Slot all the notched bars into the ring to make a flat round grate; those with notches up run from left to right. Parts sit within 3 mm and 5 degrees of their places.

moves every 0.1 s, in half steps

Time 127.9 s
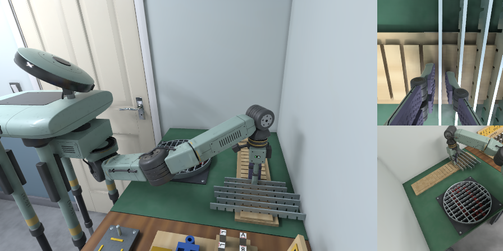C525 R555633407500600500476500403015e471599388

hold
R500500500498500499485
hold
hold
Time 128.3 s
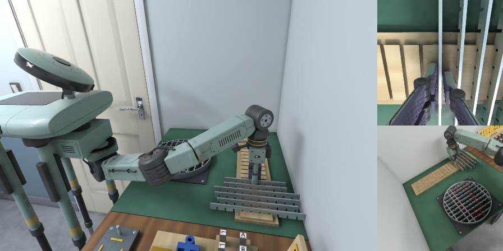C525 R555633407500600499476500403005e471599387

hold
hold
hold
hold
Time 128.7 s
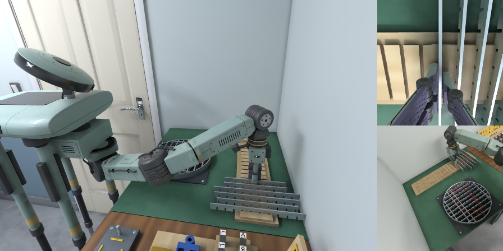C525 R555633407500600499476500403003e471599387

hold
R500482500
R499464502
R492454509
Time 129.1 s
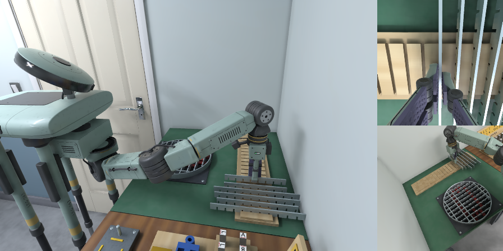C525 R555628407500600500476500403003e471597389

R482454521
R460466547
R438484571
R425496586
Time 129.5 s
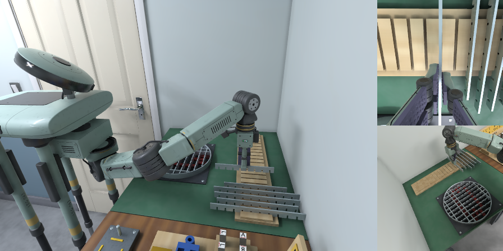C525 R545622419501600499476499403003e467593387

R420498592
R419500594
R419500594
R417502595
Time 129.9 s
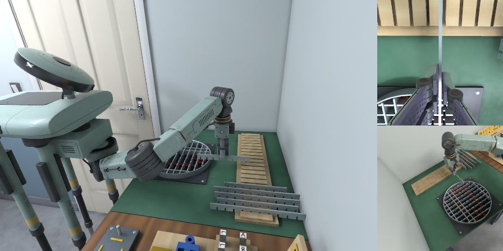C525 R528623439501600499476499403003e463591384

R417500595e495480506
R419500594e497476513
R417500595
R420502595
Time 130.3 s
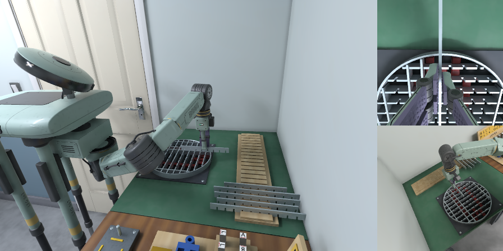C525 R513623457501600499476499403003e463586386

R420500595e528502532
R424500590502502501500e534506537
R430502583e528496542
R441502570e532506540
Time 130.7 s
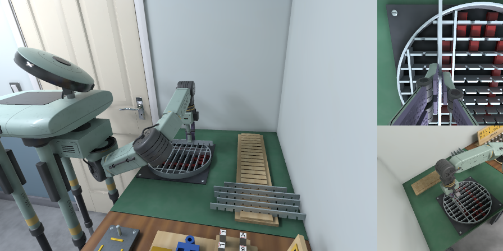C525 R495623478501600499475499403003e468585394

R450502557e532514537
R468508538
R482512521
R492508509
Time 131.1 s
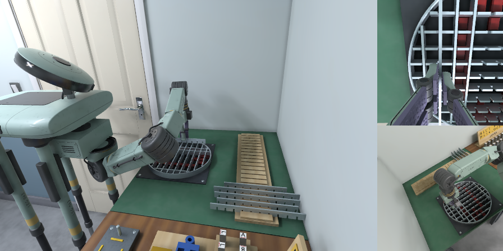C525 R489625486500600499475500403003e473587400

R497502503
hold
hold
R500506500
R500516500
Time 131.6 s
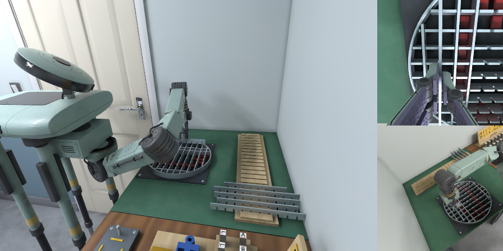C525 R489626486500600500475500403003e473587400

R500520500
R500520500
R500518500
R500514500
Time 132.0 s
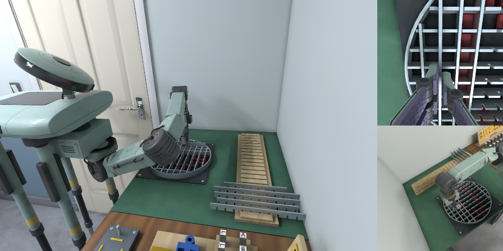C525 R489631486500600500475500403003e474589399

R500510500
R500508500500500500510
R500506500500500500506
hold
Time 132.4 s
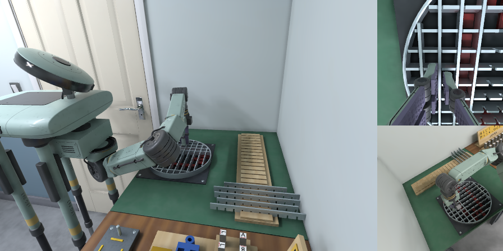C525 R489632486500600500475500403010e474590399

hold
hold
hold
R503482500
R508462491
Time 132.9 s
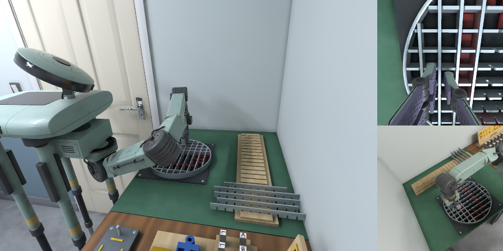C525 R489631486500600500475500403012e474589399

R522460464
R540472434500500500503
R555486410
R560496401
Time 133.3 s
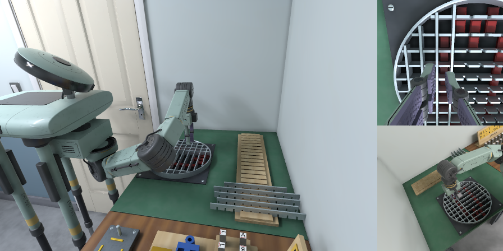C525 R496624473500600500475500403015e470591392

R561502400500498500500
R561502400e469518450
R562502398e455490457
R561502402e460492464
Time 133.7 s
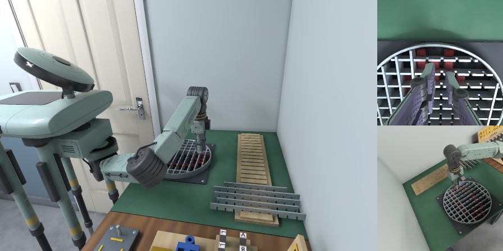C525 R509625452500600501476501403015e463595381

R561500400
R562502398e481512476
R564502399e474490484
R562502401e479486490
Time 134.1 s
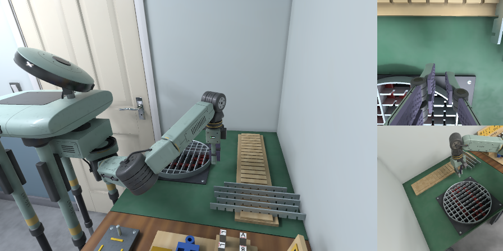C525 R521625432500600501476501403015e457595375

R556500409
R552500416
R545500431
R538502443
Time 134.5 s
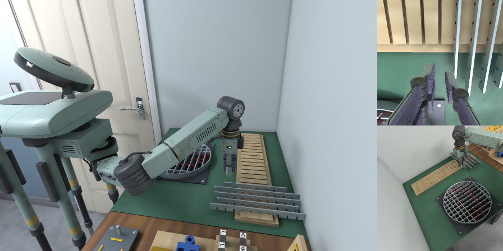C525 R533625411500600501476501403015e457596375

R526506459
R518506473
R509504489
hold
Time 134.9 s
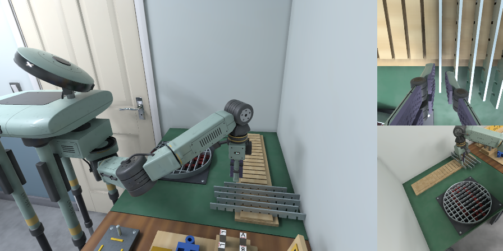C525 R537626404500600500476500403015e458597375

R500500500500500500500
hold
R503500500
R518500497
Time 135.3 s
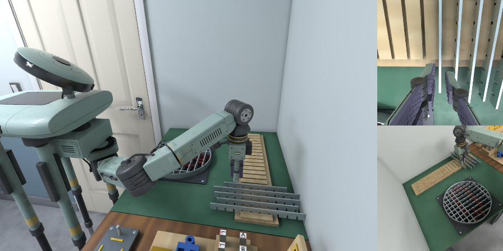C525 R537626404500600500476500403015e458597375

R535502493
R552504488
R558506486
R554514488
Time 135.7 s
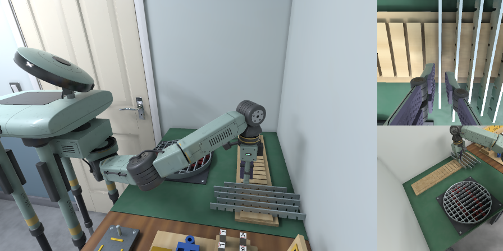C525 R547627402499600501476500403015e465597382

R542520491
R524524494
R510524498
R501516498
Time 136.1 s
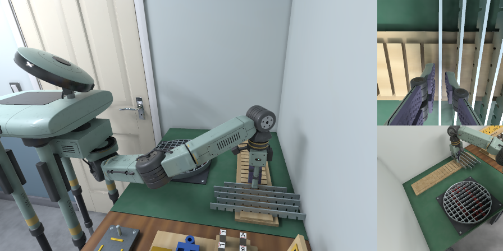C525 R553631400500600500476500403015e469600385

R500508500
hold
hold
R500502500500500500485
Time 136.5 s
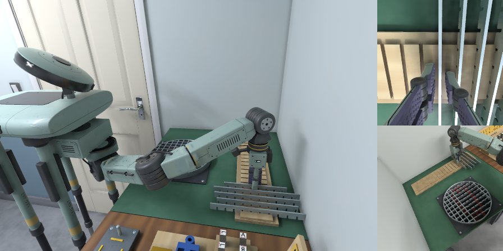C525 R553632400500600500476500403015e469600384

hold
hold
hold
hold
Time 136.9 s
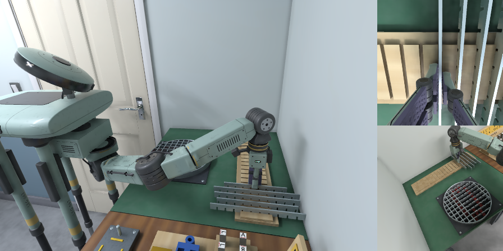C525 R553633400500600500476500403004e469600384

hold
hold
hold
R500482500
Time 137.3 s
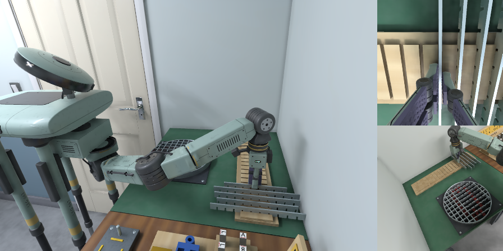C525 R553632400500600500476500403003e469600384

R499464502
R489454507
R477454512
R448466524
